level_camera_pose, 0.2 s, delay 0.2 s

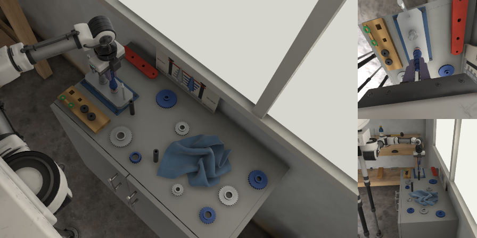R -164 946 621, 0 100 1, 67 0 75, 12. Base. Camera 1081, 7 90 44, 100 -7 0
R459737405500600501567500575012 B500500500

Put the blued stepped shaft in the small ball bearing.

R459739405500600501567500575000
